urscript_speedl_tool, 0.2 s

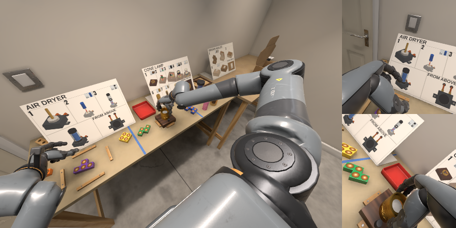R -40 507 535, 0 100 1, -81 -1 58, 63, tips 17 7 124, 27 86 125, 6 87 124, -13 40 66. L -415 424 228, 21 69 69, 95 1 -30, 29, tips 16 -15 123, 26 -77 125, 6 -44 74, -13 -40 66. Base. Head -33 45. Camera 594, 0 71 71, 100 0 0

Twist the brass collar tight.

speedl(in_tool([-0.003, -0.001, -0.003, 0.01, 0.00, -1.01]), a=5) # right
rq_move(87) # right
set_thumb([0.000, 0.000, 0.000]) # right
set_index([0.000, 0.000, 0.000]) # right
set_middle([0.000, 0.000, 0.000]) # right
set_ring([0.000, 0.000, 0.000]) # right
speedl(in_tool([0.000, 0.000, 0.000, 0.00, 0.00, 0.00]), a=5) # left
rq_move(179) # left
set_thumb([0.000, 0.000, 0.000]) # left
set_index([0.000, 0.000, 0.000]) # left
set_middle([0.000, 0.000, 0.000]) # left
set_ring([0.000, 0.000, 0.000]) # left
set_base([0.000, 0.000, 0.00])
set_head([0.00, 0.00])
